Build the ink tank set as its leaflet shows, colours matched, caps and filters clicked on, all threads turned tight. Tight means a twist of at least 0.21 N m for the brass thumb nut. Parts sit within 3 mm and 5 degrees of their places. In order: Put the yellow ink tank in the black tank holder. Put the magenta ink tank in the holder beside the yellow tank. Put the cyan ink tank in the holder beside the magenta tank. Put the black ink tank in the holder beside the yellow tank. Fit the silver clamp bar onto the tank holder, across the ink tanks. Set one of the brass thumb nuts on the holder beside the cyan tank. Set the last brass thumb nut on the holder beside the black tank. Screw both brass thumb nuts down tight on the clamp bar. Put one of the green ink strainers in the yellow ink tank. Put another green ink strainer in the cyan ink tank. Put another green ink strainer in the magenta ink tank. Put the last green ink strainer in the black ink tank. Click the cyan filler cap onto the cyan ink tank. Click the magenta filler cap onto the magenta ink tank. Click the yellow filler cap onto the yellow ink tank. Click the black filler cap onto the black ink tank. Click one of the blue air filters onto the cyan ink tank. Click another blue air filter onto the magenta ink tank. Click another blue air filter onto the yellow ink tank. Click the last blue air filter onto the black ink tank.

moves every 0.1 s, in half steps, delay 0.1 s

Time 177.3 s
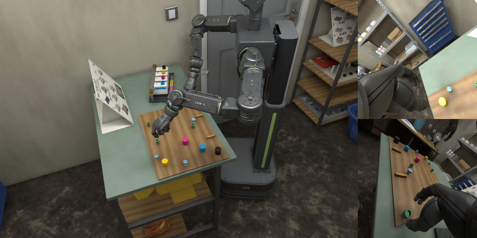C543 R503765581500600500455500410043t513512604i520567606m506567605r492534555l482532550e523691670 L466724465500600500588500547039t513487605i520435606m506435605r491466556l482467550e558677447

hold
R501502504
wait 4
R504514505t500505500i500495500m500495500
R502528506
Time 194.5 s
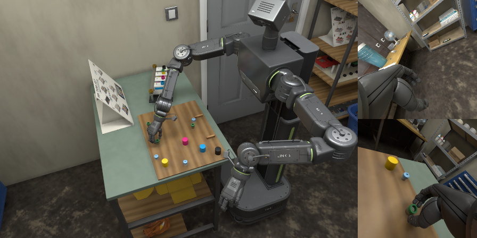C543 R452772498500600500434500425025t513520605i520557605m505557605r492533555l482533550e494690575 L530724376500600500560500580039t513487605i520435606m506435605r491466556l482467550e621677399

Rt500505500i500495500m500495500
Rt500505500i500494500m500494500
Rt500501500i500498500m500494500
Ri499500500m500494500
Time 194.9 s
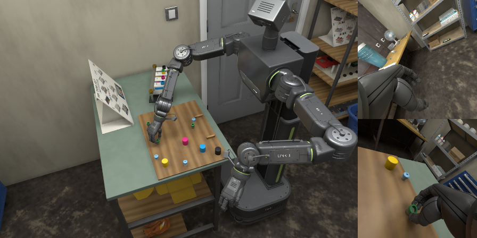C543 R452772498500600500434500425015t512524605i521552606m505550606r492533556l482533550e494690575 L530724376500600500560500580039t513487605i520435606m506435605r491466556l482467550e621677399

Ri499500499
Rt501509498i499495499m500498499
Rt501514496i499492498m500497497r500500498l500500498
Rt500512497i499494499
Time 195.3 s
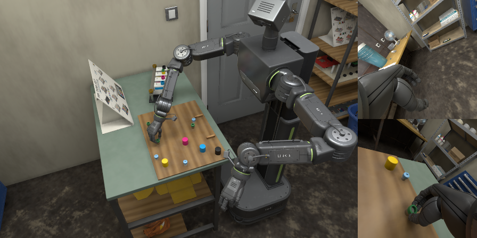C543 R452772498500600500434500425013t513524605i520552606m505548606r492533555l482533550e494690575 L530724376500600500560500580039t513487605i520435606m506435605r491466556l482467550e621677399

R503496503t501512497i499493498m499496498r500500497
R502480509l501500498
R503460519500498500500t502512497r500500498
R503446550500496500500m500495498r500500498l501500498e498456554
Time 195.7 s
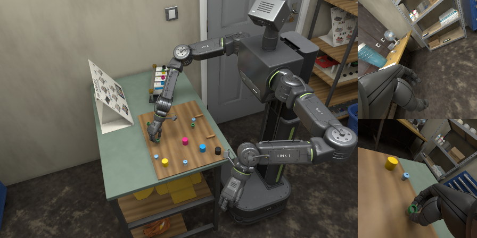C543 R452771498500600500434500425012t512525605i520552606m505548605r492533552l482533547e494690575 L530724376500600500560500580039t513487605i520435606m506435605r491466556l482467550e621677399

R504444583500494500500i499492498r500500498l500500498e503450581
R505448615500492500500t502513496i499491497r500500498e511448608
R506452638500490500500t502514496r500500498l500500498e519452617
R508456647500490500500t502515495i498490496m500495497r500501498e531452625
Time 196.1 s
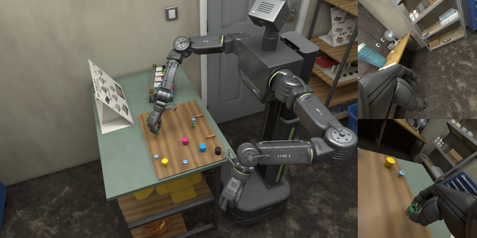C543 R452762510500600500436500423011t512526605i521551606m505547605r492533550l482533545e494683586 L530724376500600500560500580039t513487605i520435606m506435605r491466556l482467550e621677399

R507458653500490500500l500501499
R507460653500490497500m500496498l500501499e554476624
R509460654500488497500m500497499r500501499
R509460654500488497500
